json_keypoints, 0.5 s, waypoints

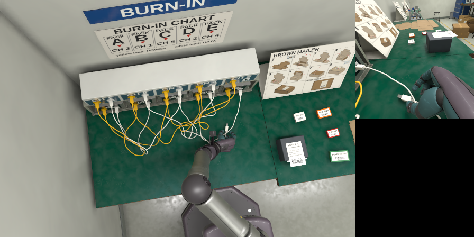R 541 -35 50, 62 -20 -76, -30 -95 0, 14, tips 15 27 124, 15 67 126, 6 44 74, -10 41 66, -21 40 59. Base. Camera 363 250 1581, 18 -3 -98, -16 -99 0
{"arm": {"points": [466.5, -11.0, 141.0, 546.2, -18.8, 50.1, 535.9, -50.8, 50.1], "thumb": [15.0, 26.8, 124.4], "index": [15.2, 67.3, 125.6], "middle": [6.3, 43.6, 74.2], "ring": [-9.7, 40.6, 65.6], "little": [-21.0, 39.6, 59.0]}, "base": [0.0, 0.0, 0.000]}

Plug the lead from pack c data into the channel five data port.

{"arm": {"points": [496.5, -20.1, 126.0, 576.9, -27.5, 35.7, 567.1, -59.2, 35.6], "thumb": [15.1, 26.8, 124.3], "index": [15.1, 67.0, 124.9], "middle": [6.2, 43.2, 73.9], "ring": [-9.7, 40.7, 65.2], "little": [-20.7, 39.6, 59.0]}, "base": [0.0, 0.1, 0.000]}
